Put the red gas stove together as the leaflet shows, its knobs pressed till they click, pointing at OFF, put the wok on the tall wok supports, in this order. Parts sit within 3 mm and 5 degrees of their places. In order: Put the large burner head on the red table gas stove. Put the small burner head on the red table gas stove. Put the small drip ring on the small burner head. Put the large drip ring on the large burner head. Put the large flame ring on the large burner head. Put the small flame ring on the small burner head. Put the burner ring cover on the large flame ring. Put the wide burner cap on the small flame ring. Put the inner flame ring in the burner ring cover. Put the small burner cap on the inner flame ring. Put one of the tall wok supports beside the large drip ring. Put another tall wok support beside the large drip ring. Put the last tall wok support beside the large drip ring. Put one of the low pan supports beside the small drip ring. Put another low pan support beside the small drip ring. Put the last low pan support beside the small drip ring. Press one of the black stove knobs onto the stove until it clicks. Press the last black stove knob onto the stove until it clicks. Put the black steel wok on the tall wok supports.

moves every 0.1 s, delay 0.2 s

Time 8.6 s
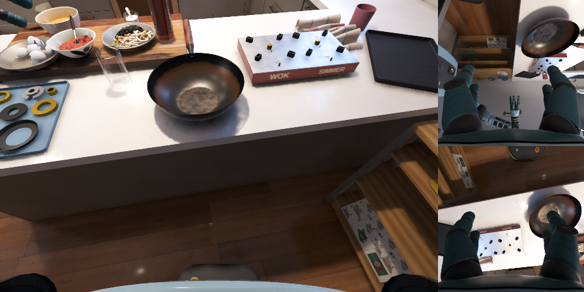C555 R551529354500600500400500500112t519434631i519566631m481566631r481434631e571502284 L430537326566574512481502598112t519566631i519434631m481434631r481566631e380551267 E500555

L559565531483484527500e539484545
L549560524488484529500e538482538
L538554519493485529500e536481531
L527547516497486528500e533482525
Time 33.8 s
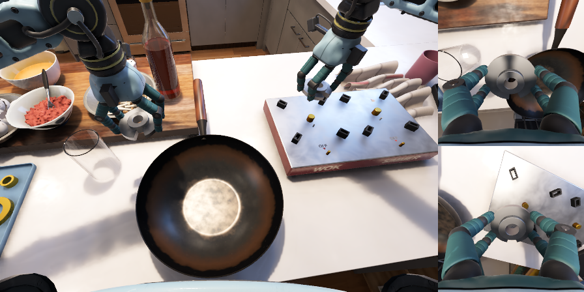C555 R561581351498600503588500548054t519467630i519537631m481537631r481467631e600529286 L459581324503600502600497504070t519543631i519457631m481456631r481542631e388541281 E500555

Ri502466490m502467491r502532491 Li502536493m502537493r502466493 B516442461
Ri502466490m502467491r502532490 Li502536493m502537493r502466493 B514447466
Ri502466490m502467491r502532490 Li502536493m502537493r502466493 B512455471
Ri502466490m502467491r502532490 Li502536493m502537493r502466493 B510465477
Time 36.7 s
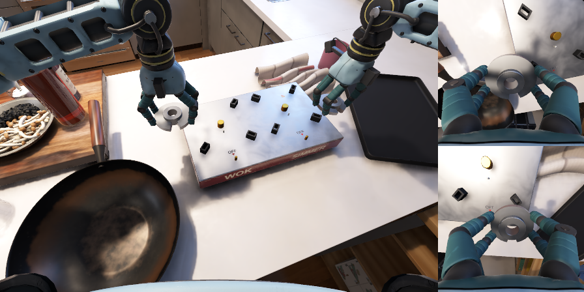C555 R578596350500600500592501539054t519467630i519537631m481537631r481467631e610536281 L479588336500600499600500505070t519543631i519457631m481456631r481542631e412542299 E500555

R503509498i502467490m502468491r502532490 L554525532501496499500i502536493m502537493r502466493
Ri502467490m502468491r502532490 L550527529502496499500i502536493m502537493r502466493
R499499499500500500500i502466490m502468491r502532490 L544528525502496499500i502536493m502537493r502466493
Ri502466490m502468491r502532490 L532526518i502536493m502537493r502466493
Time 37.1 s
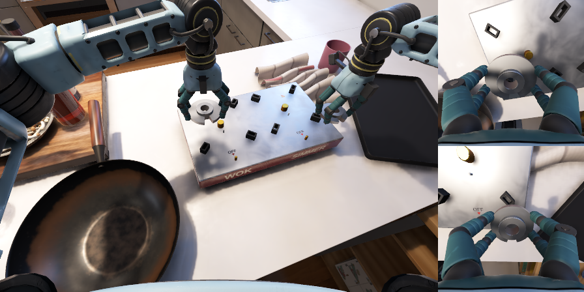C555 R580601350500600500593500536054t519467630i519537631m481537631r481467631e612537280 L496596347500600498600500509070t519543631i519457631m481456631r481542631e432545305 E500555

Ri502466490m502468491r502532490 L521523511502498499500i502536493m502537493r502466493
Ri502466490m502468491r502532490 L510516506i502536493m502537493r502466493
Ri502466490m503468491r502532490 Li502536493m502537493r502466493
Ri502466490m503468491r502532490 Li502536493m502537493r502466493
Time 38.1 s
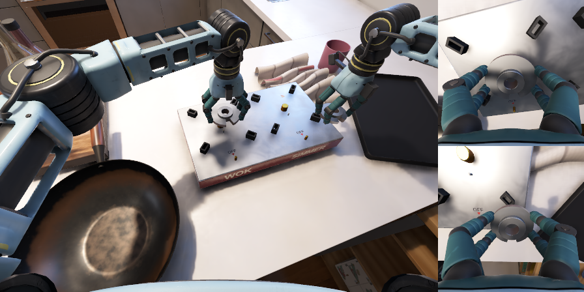C555 R580601350500600500593500536054t519467630i519537631m481537631r481467631e612537280 L506605352500600500599500512070t519543631i519457631m481456631r481542631e444549306 E500555

Ri503466490m503468491r503532490 Li502536493m502537493r502466493
Ri503466489m503468491r503532490 Li502536493m502537493r502466493
Ri503466489m503468491r503532490 Li502536493m502537493r502466493
Ri503467490m503468491r503532490 Li502536493m502537493r502466493
Ri503467490m503468491r503532490 Li502536493m502537493r502466493
Ri503467490m503468491r503532490 Li502536493m502537493r502466493
Ri503467490m503468491r503532490 L498499498i502536493m502537493r502466493
R498498499i503467490m503468491r503532490 L497499498i502536493m502537493r502466493
Ri503467489m503468491r503532490 L496499498i502536493m502537493r502466493
Ri503467489m503468491r503532490 Li502536493m502537493r502466493
Ri503466489m503468491r503532490 Li502536493m502537493r502466493
Ri503467490m503468491r503532490 Li502536493m502537493r502466493
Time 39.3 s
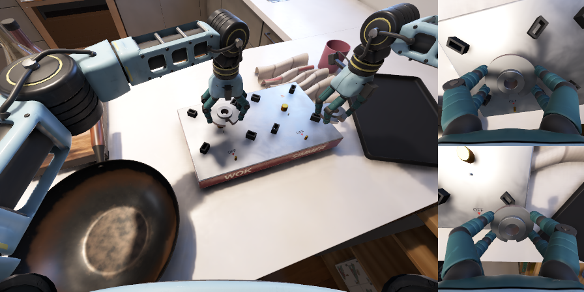C555 R580601350500600500593500536054t519467630i519537631m481537631r481467631e611537280 L505605352500600500599500512070t519543631i519457631m481456631r481542631e443549306 E500555

Ri503467490m503468491r503532490 Li502536493m502537493r502466493
Ri503467490m503468491r503532490 Li502536493m502537493r502466493
Ri503467490m503468491r503532490 Li502536493m502537493r502466493
Ri503467490m503468491r503532490 L497501498500499500500i502536493m502537493r502466493
Ri503467490m503468491r503532490 L496502497i502536493m502537493r502466493
Ri503467490m503468491r503532490 L495504496i502536493m502537493r502466493
Ri503467490m503468491r503532490 L495504496i502536493m502537493r502466493
Ri503467490m503468491r503532490 L495504496i502536493m502537493r502466493
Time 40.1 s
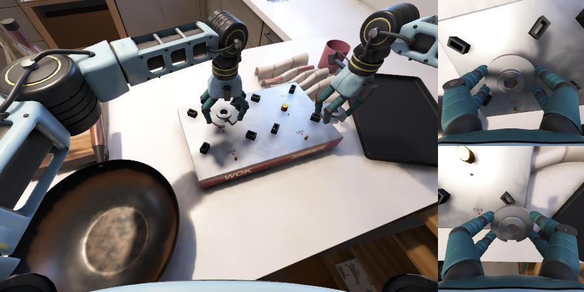C555 R580601350500600500593500536054t519467630i519537630m481537631r481467631e611537280 L505605352500600500599500513070t519543631i519457631m481456631r481542631e442549306 E500555

Ri503467490m503468491r503532490 L495504497i502536493m502537493r502466493
Ri503467490m503468491r503532490 L494504497500499500500i502536493m502537493r502466493
Ri503467490m503468491r503532490 L495505497i502536493m502537493r502466493
Ri503467490m503468491r503532490 L496505497i502536493m502537493r502466493
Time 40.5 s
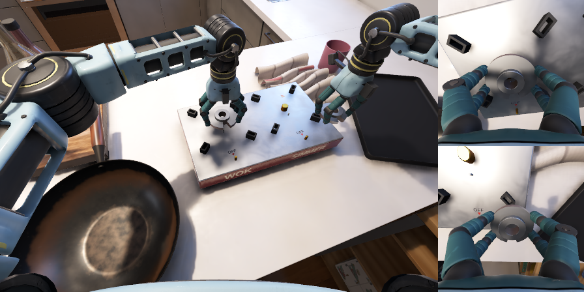C555 R580601350500600500593500536054t519467630i519537630m481537631r481467631e611537280 L504607352500600500599500513070t519543631i519457631m481456631r481542631e441550306 E500555

Ri503467490m503468491r503532490 L498506497i502536493m502537493r502466493
Ri503467490m503468491r503532490 L498506498i502536493m502537493r502466493
Ri503467490m503468491r503532490 L499506498i502536493m502537493r502466493
Ri503467490m503468491r503532490 L499506499i502536493m502537493r502466493
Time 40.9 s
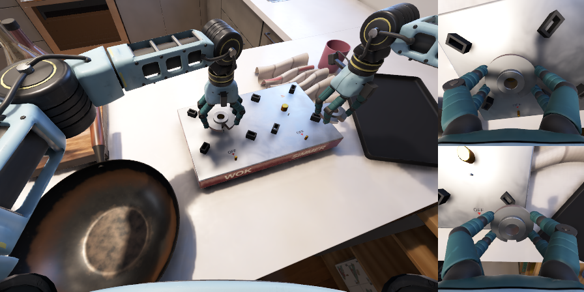C555 R580601350500600500593500536054t519467630i519537630m481537631r481467631e611537280 L503609351500600500599500513070t519543631i519457631m481456631r481542631e440551306 E500555

Ri503467490m503468491r503532490 L499506499i502536493m502537493r502466493
Ri503467490m503468491r503532490 L499506499i502536493m502537493r502466493
Ri503467490m503468491r503532490 L499505498i502536493m502537493r502466493
Ri503467490m503468491r503532490 L499504498i502536493m502537493r502466493
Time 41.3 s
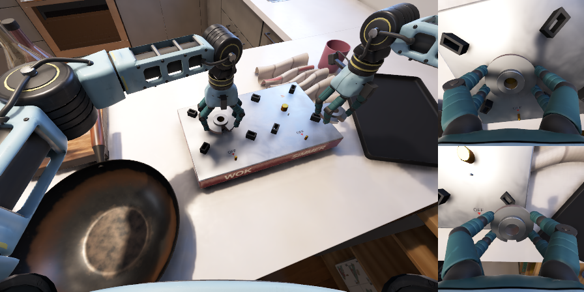C555 R580601350500600500593500536054t519467630i519537630m481537631r481467631e611537280 L503611351500600500599500514070t519543631i519457631m481456631r481542631e440552306 E500555

Ri503467490m503468491r503532490 Li502536493m502537493r502466493
Ri503467490m503468491r503532490 Li502536493m502537493r502466493
Ri503467490m503468491r503532490 Li502536493m502537493r502466493
Ri503467490m503468491r503532490 Li502536493m502537493r502466493
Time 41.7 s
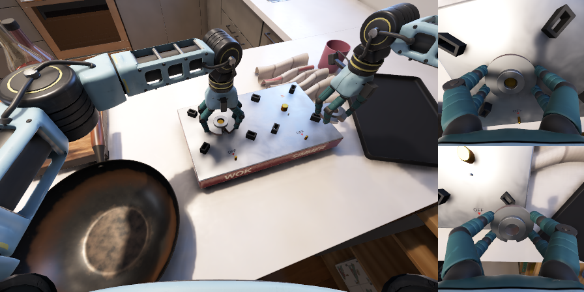C555 R580601350500600500593500536054t519467630i519537630m481537631r481467631e611537280 L503613351500600500599500514070t519543631i519457631m481456631r481542631e440553306 E500555

Ri503467490m503468491r503532490 Li502536493m502537493r502466493
Ri503467490m503468491r503532490 Li502536493m502537493r502466493
R498499499i503467490m503468491r503532490 L499500499t499482499i502529496m502530496r502472495
R492499503i503467490m503468491r503532490 Lt500493500i501511500m501512500r501489500
R484499508i503467490m503468491r503532490 L499501498t500501500i500499500m500499500r500501500
R473498516i503467490m503468491r503532490e477495523 Lt500503500i500497500m500497500r500503500
R463499522i503467490m503468491r503532490 L498499498t500505500i500496500m500496500r500505500
R455499528500501500500i503467490m503468491r503532490 L498498499t500508500i500492500m500493500r500509500
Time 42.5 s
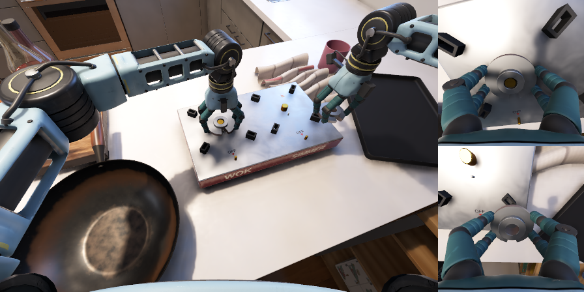C555 R578601351500600500593500536054t519467630i519537630m481537631r481467631e610537282 L503613351500600500599500514073t519544631i519456631m481455631r481543631e440553306 E500555

R450500531501502500500i503467490m503468491r503532490 L498497499t500506500
R451503530i503467490m503468491r503532490 L499489499t500503500i500496500m500497500r500505500
R456508526502502500500i503467490m503468491r503532490 L499480498r500501500
R467513519i503467490m503468491r503532490 L497466498500503500500
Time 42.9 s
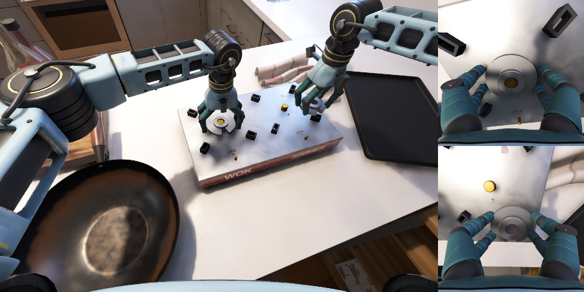C555 R566601359500600499594500535054t519467630i519537630m481537631r481467631e600536291 L503613351500600500599500514087t519552631i519449631m481449631r481551631e440553306 E500555

R478515512i503467490m503468491r503532490 L493455497500507500500
R488512505501501500500i503467490m503468491r503532490 L482449494500512500500
Ri503467490m503468491r503532490 L471449491500516500500
R497502499i503467490m503468491r503532490 L458454488500518500500
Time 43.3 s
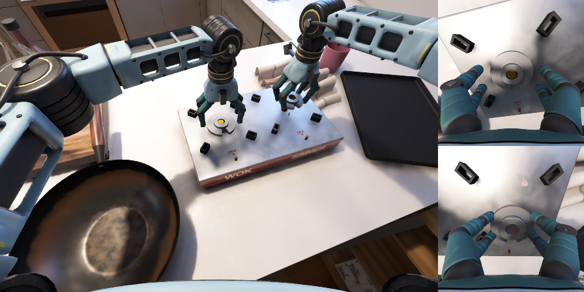C555 R554605367500600500594500534054t519467630i519537630m481537631r481467631e588539299 L502603351500600500600500509088t519552631i519448631m481448631r481552631e438547306 E500555

Ri503467490m503468491r503532490 L448461486500519501500
Ri503467490m503468491r503532490 L440469485499518501500
Ri503467490m504468491r503532490 L436476484499518501500
Ri503467490m504468491r503532490 L434482483499515500500
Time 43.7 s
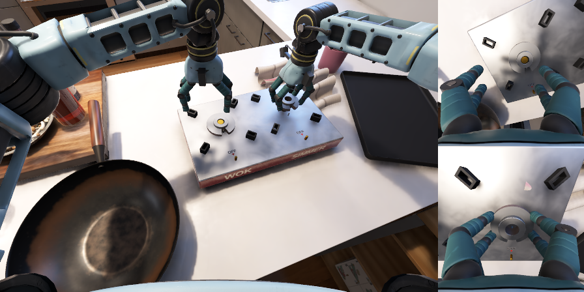C555 R553607368500600500594500533054t519467630i519537630m481537631r481467631e587540299 L489588348501600501600500490088t519552631i519448631m481448631r481552631e423542303 E500555

Ri503467490m504468491r503532490 L433486482500511499500e446496473
Ri503467490m504468491r504532490 L433490482501507499500
Ri503467490m504468491r504532490 L434493482501504499500
Ri503467490m504468491r504532490 L438495483
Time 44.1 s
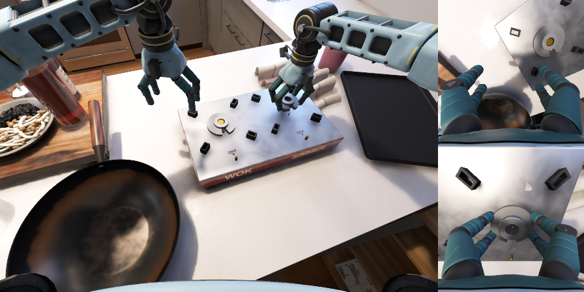C555 R553607368500600500594500533054t519467630i519537630m481537631r481467631e587540299 L471583344501600502597499476088t519552631i519448631m481448631r481552631e410541298 E500555

Ri503467490m504468491r504532490 L444497485500502500500
Ri504467490m504468491r504532490 L453498487
R501499499i504467490m504468491r504532490 L463499490
Ri504467490m504468491r504532490 L477500493
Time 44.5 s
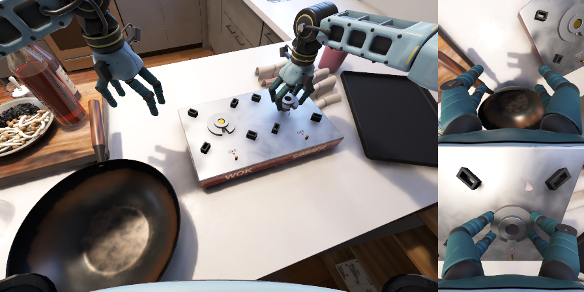C555 R553606368500600501594500533054t519467630i519537630m481537631r481467631e588540299 L452581339503600503596498472088t519552631i519448631m481448631r481552631e395541287 E500555

Ri504467490m504468491r504532490 L488500496
Ri504467490m504468491r504532490
Ri504467490m504468491r504532490
Ri504467490m504468491r504532490
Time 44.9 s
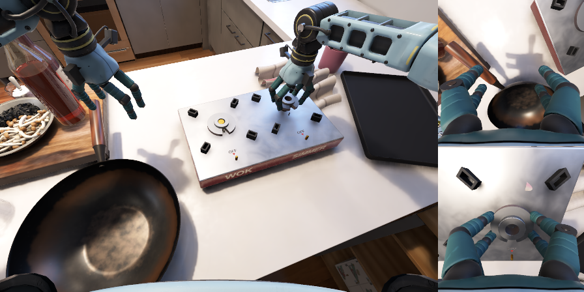C555 R553606368500600501594500533054t519467630i519537630m481537631r481467631e588540299 L442581337502600503596498471088t519552631i519448631m481448631r481552631e389542281 E500555

Ri504467490m504468491r504532490
Ri504467490m504468491r504532490
Ri504467490m504468491r504532490
R501499498i504467490m504468491r504532490 L502499498
Ri504467490m504468491r504532490
Ri504467490m504468491r504532490
R501499499i504467490m504468491r504532490
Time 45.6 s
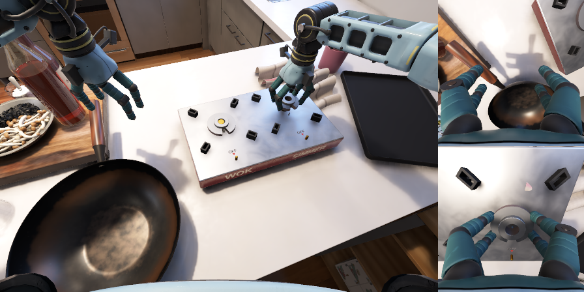C555 R553606368500600501594500533054t519467630i519537630m481537631r481467631e588540299 L442581336502600502596499471088t519552631i519448631m481448631r481552631e389542281 E500555

Ri504467490m504468491r504532490
Ri504467490m504468491r504532490
Ri504467490m504468491r504532490
Ri504467490m504468491r504532490
R501501499i504467490m504468491r504532490
R501503499i504467490m504468491r504532490
R501504500i504467490m504468491r504532490
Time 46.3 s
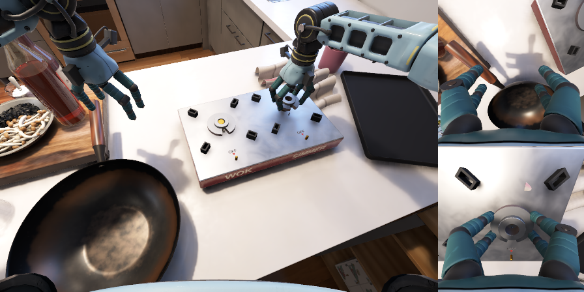C555 R554606368500600501594500533054t519467630i519537630m481537631r481467631e588540299 L442581336502600502596499471088t519552631i519448631m481448631r481552631e389542281 E500555

R501504500i504467490m504468491r504532490
R500505499i504467490m504468491r504532490
R500506499i504467490m504468491r504532490
R500506498i504467490m504468491r504532490
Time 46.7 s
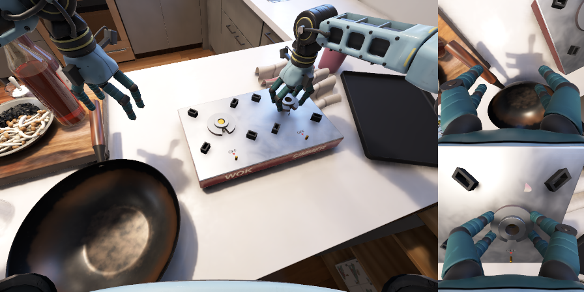C555 R554608368500600501594500533054t519467630i519537630m481537631r481467631e587541299 L442581336502600502596499471088t519552631i519448631m481448631r481552631e389542281 E500555

R501506498i504467490m504468491r504532490
R501506499i504467490m504468491r504532490
R501506499i504467490m504468491r504532490
R500506499i504467490m504468491r504532490
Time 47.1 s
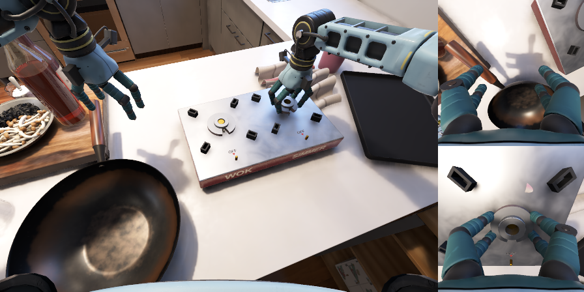C555 R554610368500600500594500533054t519467630i519537630m481537631r481467631e587542300 L442581336502600503596499471088t519552631i519448631m481448631r481552631e389542281 E500555

R500506499i504467490m504468491r504532490
R500505499i504467490m504468491r504532490
Ri504467490m504468491r504532490
Ri504467490m504468491r504532490
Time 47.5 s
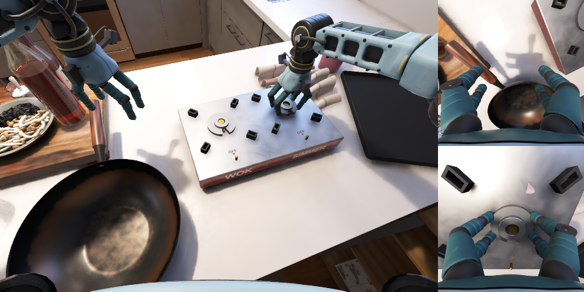C555 R554612368500600500594500533054t519467630i519537630m481537631r481467631e587543300 L442581336502600503596499471088t519552631i519448631m481448631r481552631e389542281 E500555

R501500499i504467490m504468491r504532490
Ri504467490m504468491r504532490
Ri504467490m504468491r504532490
Ri504467490m504468491r504532490
R501500499t499516497i503473493m503474494r503526493
Rt500506500i501489499m501490499r501510499
R500501499t500499500i500501500m500501500r500499500
Rt500497500i500503500m500503500r500497500
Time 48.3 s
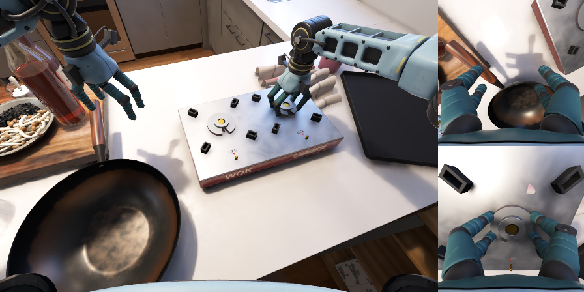C555 R554613369500600500594500533054t519467630i519537630m481537631r481467631e587543300 L442581336502600503596499471088t519552631i519448631m481448631r481552631e389542281 E500555

R500500498t500496500i500505500m500505500r500496500
Rt500490500i500508500m500509500r500490500
R501498499i500508500r500489500
R500489499t500494500i500503500m500502500r500489500
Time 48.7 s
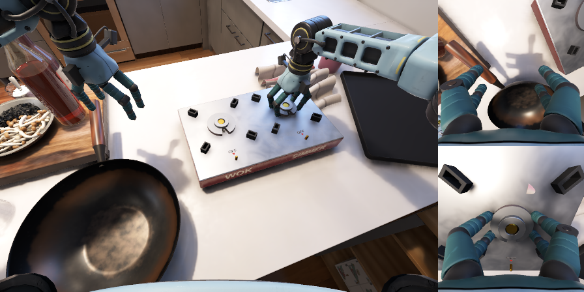C555 R554613369500600500594500533062t519463631i519541631m481541631r481463631e587543300 L442581336502600503596499471088t519552631i519448631m481448631r481552631e389542281 E500555

R500478498500501500500t500499500
R499463497500510500500r500499500
R497451495500521500500r500503500e497475497
R490443490500533500500
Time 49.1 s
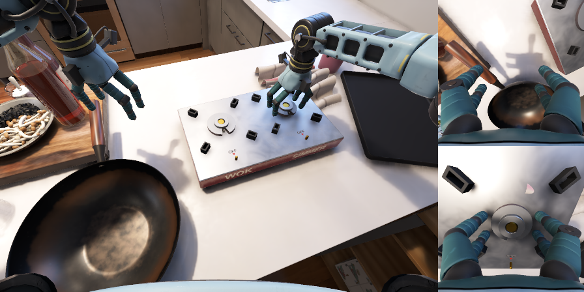C555 R554609368500600501595500532074t519455631i519545631m481545631r481452631e587541299 L442581336502600502596499471088t519552631i519448631m481448631r481552631e389542281 E500555

R482440484500540500500
R471446475500542501500 L500500499
R462454468500541501500
R458467464500531502500
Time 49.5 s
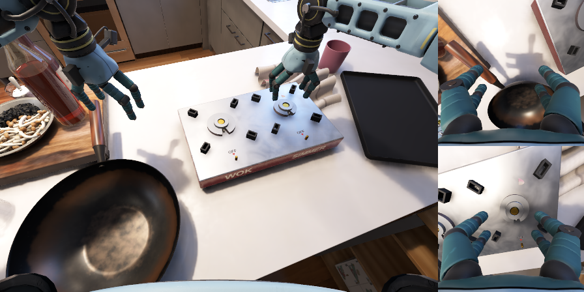C555 R551595366500600501600500504073t519456631i519545631m481545631r481455631e587533298 L442581336502600502596499471088t519552631i519448631m481448631r481552631e389542281 E500555

R457478463501520502500
R463488468501510502500
R470494474500505502500
R481498483
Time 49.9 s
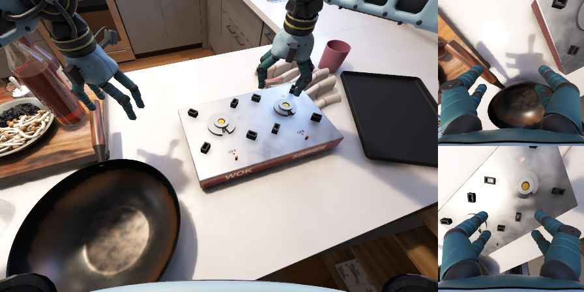C555 R539582357499600502595501467073t519456631i519545631m481545631r481456631e587526295 L442581337502600502596499471088t519552631i519448631m481448631r481552631e389542281 E500555

R490499490
R497500495
L501499499
hold
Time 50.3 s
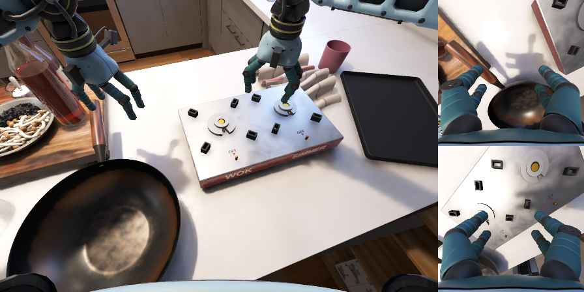C555 R531581350498600503593503463073t519456631i519545631m481545631r481456631e587524295 L442581337502600502596499471088t519552631i519448631m481448631r481552631e389542281 E500555

hold
B500501501
B499506506
B499513514
B498520523
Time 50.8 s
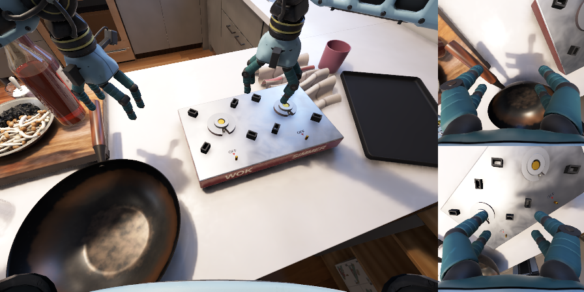C555 R531581350498600502593503463073t519456631i519545631m481545631r481456631e587524295 L442581337502600502596499471088t519552631i519448631m481448631r481552631e389542281 E500555

B497527531
B495534538
B494541545
B493547552
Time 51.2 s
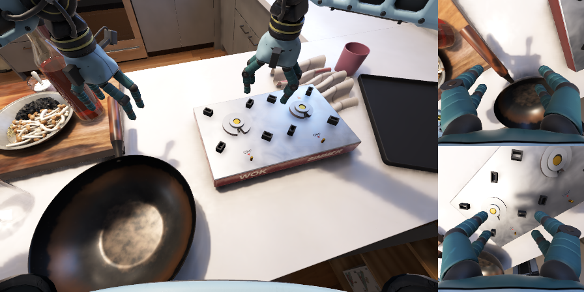C555 R530581350497600502593503463073t519456631i519545631m481545631r481456631e586524294 L442581336502600502596499471088t519552631i519448631m481448631r481552631e388542281 E500555

B493552558
B492556563
B491559567
B490563571
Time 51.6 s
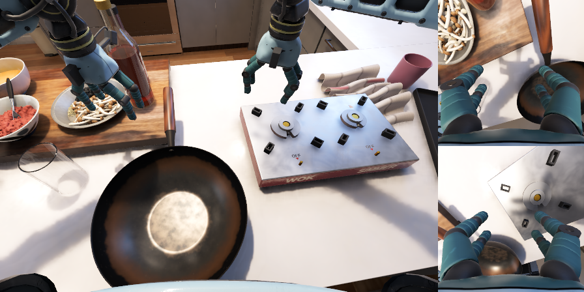C555 R531581350497600502593503463073t519456631i519545631m481545631r481456631e582524296 L442581336502600503596499471088t519552631i519448631m481448631r481552631e384542278 E500555

B489565574
B489567576
B489568577
B489568576
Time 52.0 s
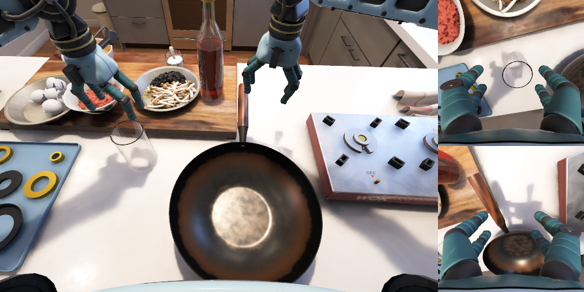C555 R531581350498600502593503463073t519456631i519545631m481545631r481456631e581524296 L442581336502600502596499471088t519552631i519448631m481448631r481552631e384542277 E500555

B489567575
B489566574
B489563571
B490560567
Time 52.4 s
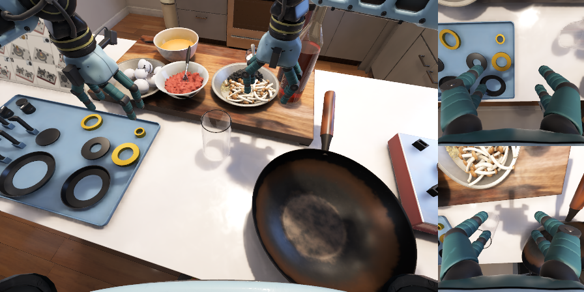C555 R531581350498600502593503463073t519456631i519545631m481545631r481456631e582524296 L442581336502600502596498471088t519552631i519448631m481448631r481552631e384542277 E500555

B492556563
B493551558
B493546552
B494540545
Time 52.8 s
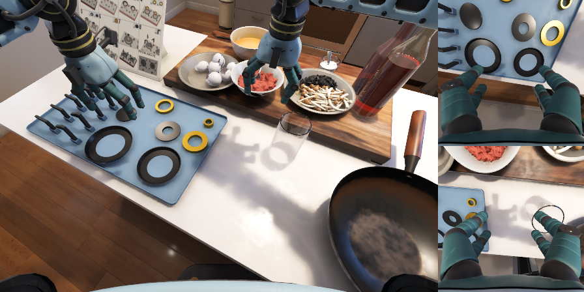C555 R531581350498600502593503463073t519456631i519545631m481545631r481456631e588524294 L442581336502600503596498471088t519552631i519448631m481448631r481552631e390542281 E500555

B495534538
B497528531
B498521523
B499513515
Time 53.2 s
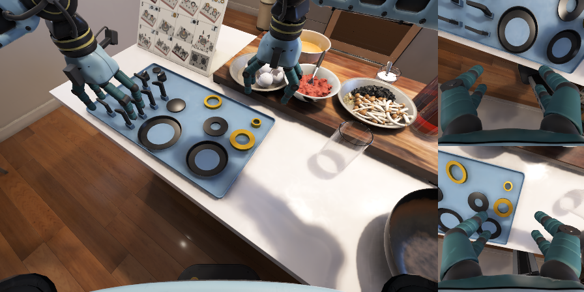C555 R531581350498600502593503463073t519456631i519545631m481545631r481456631e588524294 L443581336502600503596498471088t519552631i519448631m481448631r481552631e390542281 E500555

hold
hold
hold
hold
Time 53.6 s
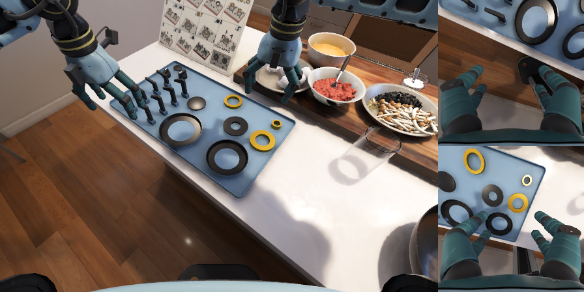C555 R532581350498600502593503463073t519456631i519545631m481545631r481456631e589524294 L443581337502600502596498471088t519552631i519448631m481448631r481552631e391542281 E500555

hold
hold
hold
hold
